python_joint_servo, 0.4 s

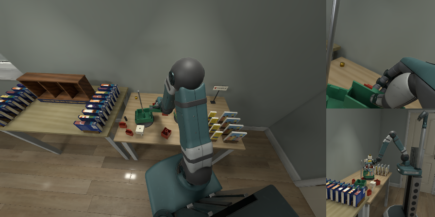R joints 2 28 133 -35 28, 580 15 209, 34 27 -90, 89 -40 21, 5, tips 15 36 124, 22 56 125, 4 56 125. Torso joints 646. Base. Head -19 50. Camera 12 148 873, 60 -21 -77, -32 -95 0
arm.servo_j([0.028, 0.494, 2.317, -0.609, 0.488])
arm.gripper.move(0.005)
arm.move_thumb(0.015, 0.036, 0.124)
arm.move_index(0.022, 0.056, 0.125)
arm.move_middle(0.004, 0.056, 0.125)
torso.move(0.646)
base.move(0.000, 0.000, 0.000)
head.move(-0.327, 0.878)

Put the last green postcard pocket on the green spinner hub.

arm.servo_j([-0.116, 0.566, 2.448, -0.801, 0.487])
arm.gripper.move(0.000)
arm.move_thumb(0.016, 0.049, 0.120)
arm.move_index(0.021, 0.048, 0.122)
arm.move_middle(0.004, 0.052, 0.123)
head.move(-0.328, 0.878)
